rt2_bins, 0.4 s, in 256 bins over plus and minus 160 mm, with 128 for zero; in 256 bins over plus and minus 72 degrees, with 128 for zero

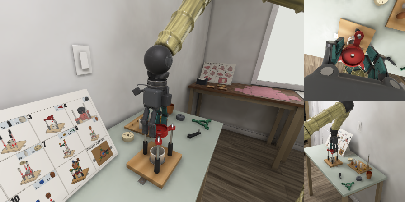R 755 -192 161, 0 1 -100, -55 -84 -1, 65. Base. Camera 769 244 423, 0 -94 -35, -100 -1 3

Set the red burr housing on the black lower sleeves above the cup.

0 128 129 121 128 128 128 120 128 128 128
